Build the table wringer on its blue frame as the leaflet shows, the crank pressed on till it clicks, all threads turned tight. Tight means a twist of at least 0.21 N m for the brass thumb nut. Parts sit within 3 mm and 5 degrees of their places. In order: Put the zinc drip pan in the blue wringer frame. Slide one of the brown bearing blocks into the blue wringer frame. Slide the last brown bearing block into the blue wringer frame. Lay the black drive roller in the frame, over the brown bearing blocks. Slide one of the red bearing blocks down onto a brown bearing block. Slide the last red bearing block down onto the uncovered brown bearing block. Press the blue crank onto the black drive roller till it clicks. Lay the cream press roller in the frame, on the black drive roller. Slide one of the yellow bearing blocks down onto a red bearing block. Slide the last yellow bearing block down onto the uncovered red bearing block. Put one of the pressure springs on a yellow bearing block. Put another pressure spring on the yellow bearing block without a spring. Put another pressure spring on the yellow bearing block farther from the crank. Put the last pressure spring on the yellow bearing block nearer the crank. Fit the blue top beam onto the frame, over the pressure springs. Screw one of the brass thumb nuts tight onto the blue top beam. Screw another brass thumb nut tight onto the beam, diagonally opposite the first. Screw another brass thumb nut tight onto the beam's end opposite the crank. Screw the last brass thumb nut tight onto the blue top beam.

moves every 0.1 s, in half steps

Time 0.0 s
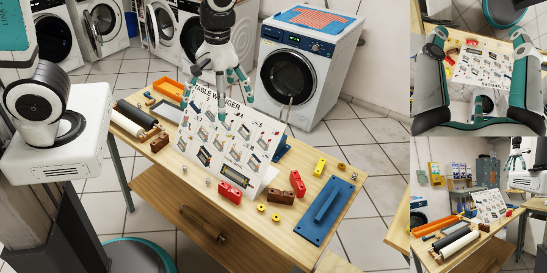C542 R506606412500600500488500599158t500410647i585472647m553573647r447573647l415472647e415500392

R499498497
R493504506498496499500t500504500i496501500m498497500r502497500l504501500
R484512519494488500500t500507500i493502500m496494500r504494500l507502500
R471524536491482501500t500510500i491503500m494492500r506492500l509503500
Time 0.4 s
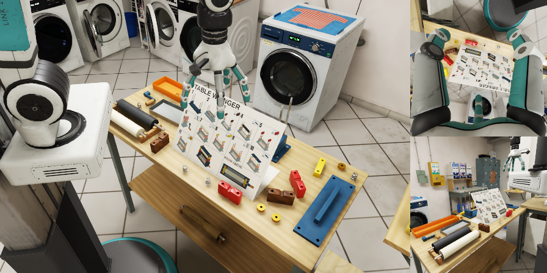C542 R504608415500600497482503598153t500416647i580474647m550568647r450568647l420474647e415500392

R461534553487478499500t500505500i499500500m499499500r501499500l501500500
R452544571486480498500t500504501i494502502m496495502r504495502l506502502
R442552584488486497500t500496500i499500500m500499500r500499500l501500500
R439556592491494494500t500500499i497501499m498498499r502498499l503501499
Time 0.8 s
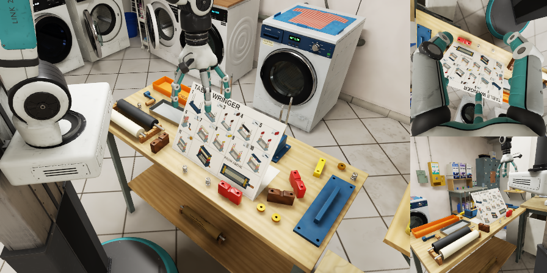C542 R493618432503599487470514594144t500418647i575475648m547564648r453564648l425475648e417501396

R439556596494504493500t500502499m499499499r501499499
R439556598497514490500t500502500i500501500m500500499r500500499l500501500
R442556600503520488500t500507502i491503502m494492502r506492502l509503502
R442556600506526485500t500501500i499501500m500499500r500499500l501501500
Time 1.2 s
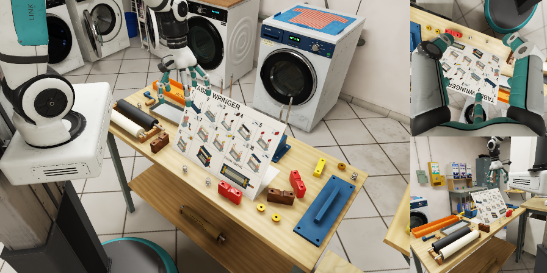C542 R482629451508598484479518596139t500422647i574476647m545562647r455562647l426476647e421502405

R442554600509530484500t500503500i496501500m498497500r502497500l504501500
R442552600509532484500t500507501i490503501m494491501r506491501l510503501
R444554600510532485500t500501500i499500500m500499500r500499500l501500500
R445556603510532485500t500497499i505498499m503504499r497504499l495498499
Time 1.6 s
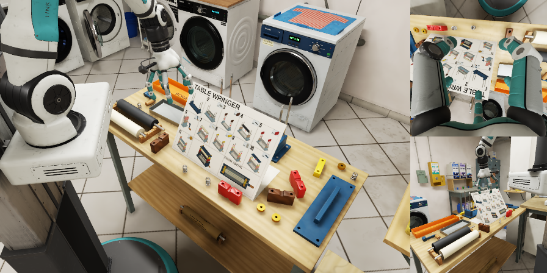C542 R469641474517597485503514599124t500428648i566479648m541556648r459556648l434479648e424507421

R446556601512532487500
R451560601513532490500
R459566600514532493500
R469572598512530496500
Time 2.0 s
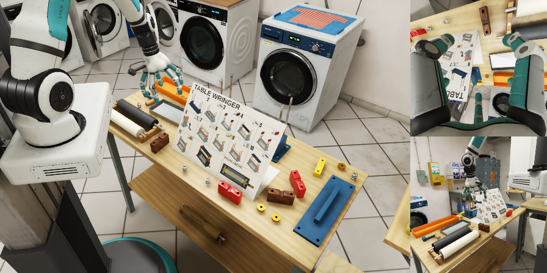C542 R458657499522597488531505595138t500423647i573476647m545562647r455562647l427476647e423517440

R478576597513528501500
R490582593515526506500
R500588591516524509500
R509592584514522512500
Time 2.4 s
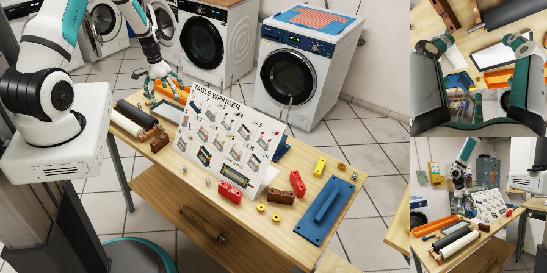C542 R455673517518598492546499589138t500422647i574476647m545562647r455562647l426476647e426535457

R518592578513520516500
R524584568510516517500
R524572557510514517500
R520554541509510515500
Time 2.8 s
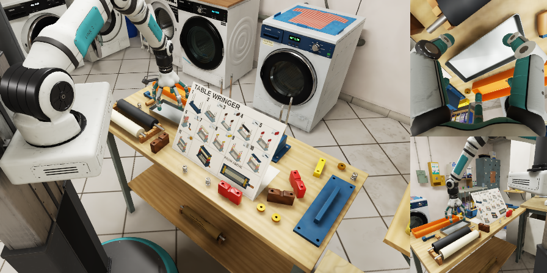C542 R459694534504600498558500581138t500422647i574476647m545562647r455562647l426476647e433555468

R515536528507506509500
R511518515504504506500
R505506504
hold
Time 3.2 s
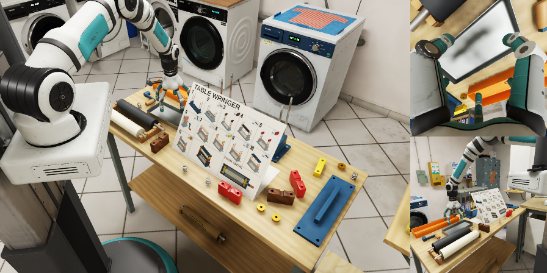C542 R461698537500600499560501580138t500422647i574476647m545562647r455562647l426476647e436563469

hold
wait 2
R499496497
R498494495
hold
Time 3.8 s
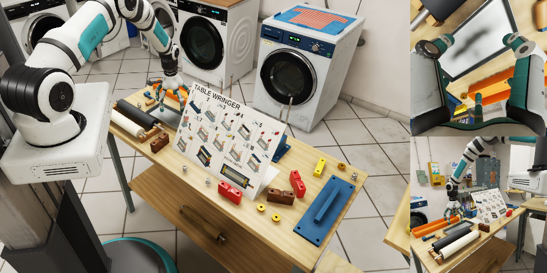C542 R461698537500600500560500580138t500422647i574476647m545562647r455562647l426476647e436562469

hold
R499498497t500502500
R501500487500502500500t500504500i497501500m498498500r502498500l503501500
R504500474500504500500t500505501i495502501m497496501r503496501l505502501
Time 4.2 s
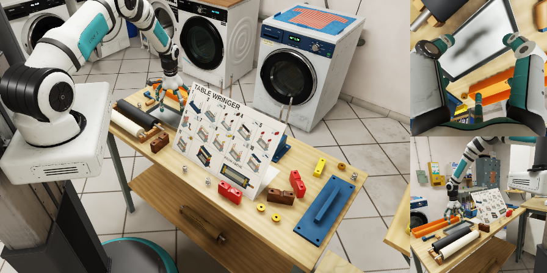C542 R461698537500600500560500580138t500423647i574476647m545562647r455562647l426476647e436562469

R506498464501504498500t500501500i499500500m499499500r501499500l501500500
R506498457501504498500t500499500i499500500m499499500r501499500l501500500
R504498463500502500500t500504501i492503501m495493501r505493501l508503501
R500498472t500499500i500500499m500500499r500500499l500500499
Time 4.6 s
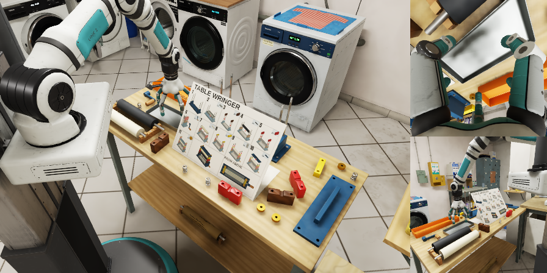C542 R462698528500600500563500578130t500426647i569477647m543559647r457559647l431477647e437557467

R500498485t500503500i496501500m498497500r502497500l504501500
Rt500498499i504499499m502503499r498503499l496499499
hold
hold
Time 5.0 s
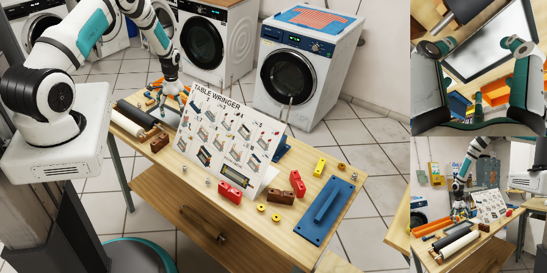C542 R462698527500600500562500578129t500427647i569477647m542558647r458558647l431477647e438556466

R496514498
R496534498m501501500r499501500
R496550498
R498554499502498501500
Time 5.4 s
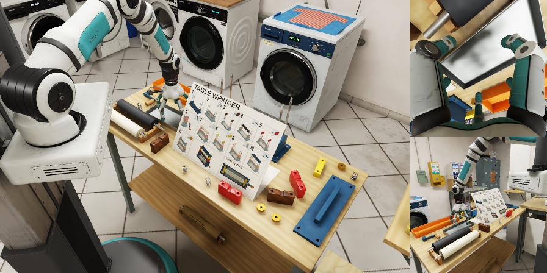C542 R462705527500600500562500578131t500426647i570477647m543559646r457559646l430477647e438562468

R498548499
R499534497
R499516497
hold
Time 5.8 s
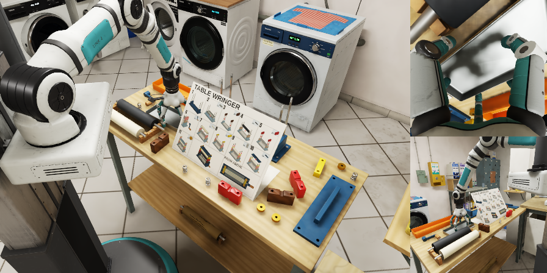C542 R462713527500600500562500579132t500426647i570477647m543560647r457560647l430477647e439568470

R499498497
hold
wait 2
Rt500504500i496501500m498497500r502497500l504501500
Rt500508500i493502500m496494500r504494500l507502500
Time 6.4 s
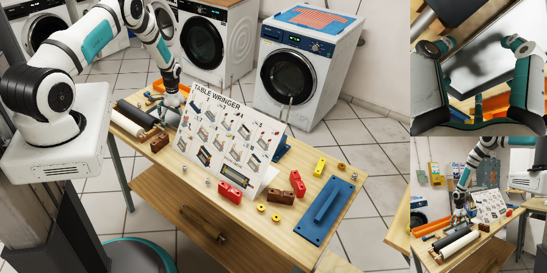C542 R462713527500600500562500579128t500428647i569478646m543558646r457558646l431478646e439568470

Rt500510500i490503500m494492500r506492500l510503500
Rt500509500i489503500m493491500r507491500l511503500
Rt500498500i489504500m499500500r503496500l511504500
Rt500494500i489504500m501501500r499501500l511504500
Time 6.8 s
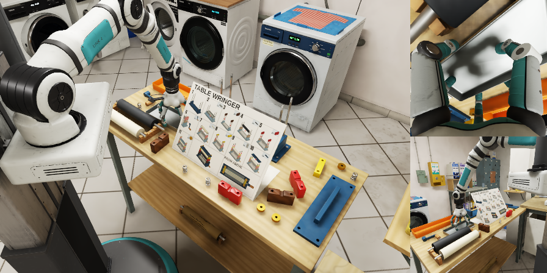C542 R462713527500600500562500579117t500432647i558481646m539554646r462553646l442481646e439568470

Rt500499500i499501500m499498500r501498500l501501500
Rt500506500i495502499m494491500r506492500l505502499
Rt500516500i486504498m487482499r513483499l514504498
Rt500518500i481506497m486480498r514480498l519506497
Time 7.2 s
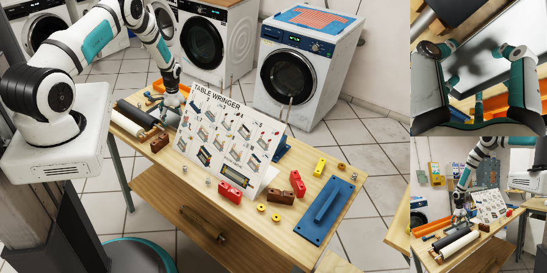C542 R462713527500600500562500579112t500431646i549484646m536551646r465550646l451484646e439568470

R498488499t500519500r511483498
R498470499t500518500i493502499m491483498r509484498l507502499
R498446499500502500500m493484498r507484498
R499422497
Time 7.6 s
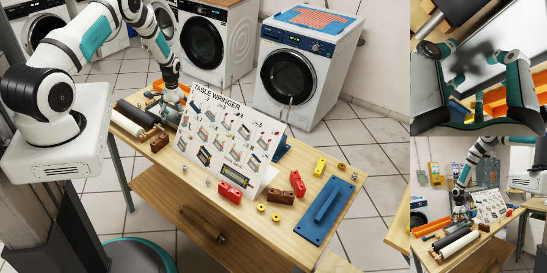C542 R462707527500600500562500578109t500430646i536488644m534549647r467549647l464488644e438563469

R501400498500510500500
R503382499500524500500m494483498r506483498
R506372502502542501500
R509370506502558501500
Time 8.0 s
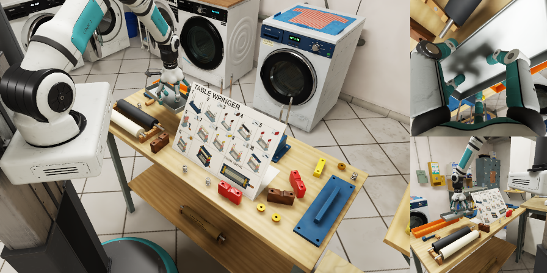C542 R463680528500600502579499561109t500430646i536488644m534549647r466548647l464488644e436546462

R514370503501572503500
R519370501501580503500m495483498r505483498
R532374496503586503500
R546382488505592504500m496482498r504482498
